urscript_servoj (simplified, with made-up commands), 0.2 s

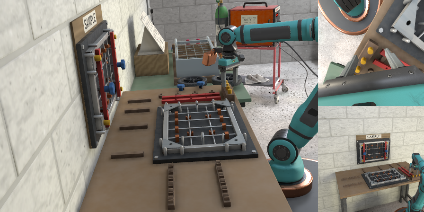R joints 23 -33 128 1 85 17, 307 -100 97, 1 1 -100, 64 77 1, 76. Camera 380 1728 663, 14 -93 -34, -99 -12 -8
servoj([0.3952, -0.5747, 2.2336, 0.0087, 1.4791, 0.2975])
rq_move(80)

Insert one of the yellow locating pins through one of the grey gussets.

servoj([0.4020, -0.5732, 2.2430, -0.0002, 1.4671, 0.2904])
